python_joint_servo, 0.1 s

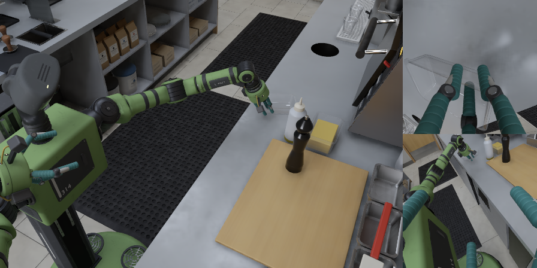R joints 85 40 0 137 -64 85 22, 249 -80 378, 29 91 -29, 94 -22 25, 102. L joints 50 70 -19 56 -125 80 -63, 485 709 35, 37 30 -88, -49 -74 -46, 23. Torso joints 656. Camera 790 -414 966, -35 64 -69, 88 48 -1
right.servo_j([1.477, 0.706, -0.006, 2.388, -1.125, 1.488, 0.389])
right.gripper.move(0.102)
left.servo_j([0.865, 1.230, -0.337, 0.980, -2.187, 1.392, -1.097])
left.gripper.move(0.023)
torso.move(0.656)

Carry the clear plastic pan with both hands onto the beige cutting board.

right.servo_j([1.477, 0.707, -0.005, 2.388, -1.124, 1.488, 0.389])
left.servo_j([0.847, 1.233, -0.335, 0.988, -2.179, 1.383, -1.090])
